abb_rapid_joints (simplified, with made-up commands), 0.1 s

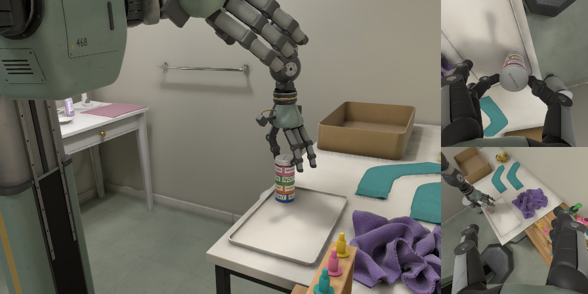R joints 88 75 -59 134 -64 8 -153, 499 -180 445, 50 56 -66, 68 -73 -10, 126, tips 0 -75 145, 23 74 147, 0 74 147, -23 74 147. L joints 97 37 -116 102 -66 0 111, 517 204 128, 2 -1 -100, -74 67 -2, 44, tips 0 31 144, 23 -77 145, 0 -31 146, -23 -78 145. Torso joints 809. Camera 584 -709 473, -24 91 -33, 97 24 -4
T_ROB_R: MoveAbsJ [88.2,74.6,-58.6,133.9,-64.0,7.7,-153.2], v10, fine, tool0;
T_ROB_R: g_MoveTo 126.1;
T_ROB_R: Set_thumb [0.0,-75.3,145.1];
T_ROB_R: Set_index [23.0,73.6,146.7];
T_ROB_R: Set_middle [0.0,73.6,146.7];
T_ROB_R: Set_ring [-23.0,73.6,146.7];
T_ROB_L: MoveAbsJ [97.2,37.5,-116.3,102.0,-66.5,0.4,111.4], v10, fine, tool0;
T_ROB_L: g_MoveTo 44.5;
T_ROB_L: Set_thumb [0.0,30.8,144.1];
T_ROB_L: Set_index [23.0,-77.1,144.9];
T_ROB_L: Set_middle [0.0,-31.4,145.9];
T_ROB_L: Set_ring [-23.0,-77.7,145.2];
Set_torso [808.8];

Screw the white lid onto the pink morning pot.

T_ROB_R: MoveAbsJ [87.9,74.6,-58.8,134.0,-63.8,7.4,-153.4], v20, fine, tool0;
T_ROB_L: MoveAbsJ [98.8,36.3,-120.2,102.0,-63.4,1.3,84.2], v200, fine, tool0;
T_ROB_L: g_MoveTo 29.8;
T_ROB_L: Set_thumb [0.0,5.0,135.7];
T_ROB_L: Set_index [23.0,-77.2,144.9];
T_ROB_L: Set_middle [0.0,6.9,130.6];
T_ROB_L: Set_ring [-23.0,-78.1,145.2];
Set_torso [810.5];
